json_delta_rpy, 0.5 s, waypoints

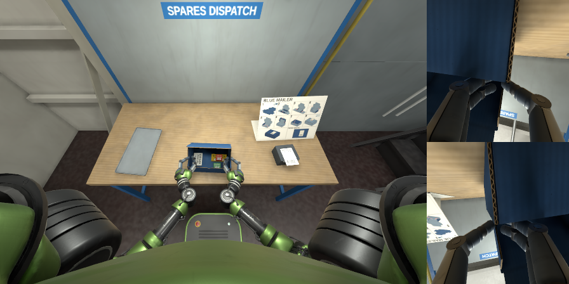R 457 -96 899, 96 18 -22, -18 98 0, 7, tips 0 -13 145, 12 12 146, -12 11 146. L 464 135 900, 95 -23 -22, 23 97 0, 8, tips 0 15 144, 12 -11 147, -12 -10 145. Base. Head 0 58. Camera 100 0 1668, 53 0 -85, 0 -100 0

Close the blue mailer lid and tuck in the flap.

{"right": {"position": {"x": -0.2, "y": 0.1, "z": 0.0}, "rotation": {"roll": -0.2, "pitch": 0.5, "yaw": 0.1}, "grip": 0.21, "thumb": {"thumb_x": 0.0, "thumb_y": -9.1, "thumb_z": 0.2}, "index": {"index_x": 0.0, "index_y": 9.2, "index_z": 0.2}, "middle": {"middle_x": 0.0, "middle_y": 10.1, "middle_z": 0.3}}, "left": {"position": {"x": -0.1, "y": 0.1, "z": -0.1}, "rotation": {"roll": 0.3, "pitch": 0.6, "yaw": 0.2}, "grip": 0.21, "thumb": {"thumb_x": 0.0, "thumb_y": 8.0, "thumb_z": 1.0}, "index": {"index_x": 0.0, "index_y": -9.7, "index_z": -0.1}, "middle": {"middle_x": 0.0, "middle_y": -11.0, "middle_z": 1.0}}, "base": {"forward": 0.4, "left": 0.0, "turn_left": 0.0}}
